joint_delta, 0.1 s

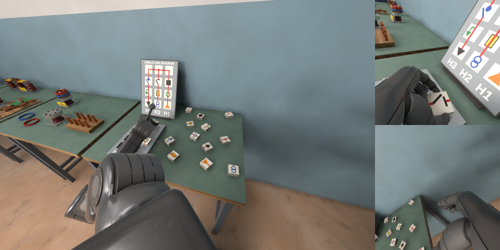R joints 74 41 -35 107 -90 73 -100, 459 -61 374, -22 87 -45, 97 14 -20, 96, tips 15 -12 123, 21 106 124, 4 106 125, -13 107 122, -28 104 102. L joints -36 26 59 125 6 -72 105, 186 682 83, 62 37 -69, 45 -89 -7, 24, tips 15 -20 124, 15 -73 125, 6 -45 62, -10 -42 56, -22 -42 51. Torso joints 296. Base. Head 57 39. Camera 55 73 546, 40 65 -64, 84 -54 -3

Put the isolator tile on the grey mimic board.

R502500500500500501501500 L494454524498452476528485t502481496i502519496m500500500r500500500l500500500 T499 E499500
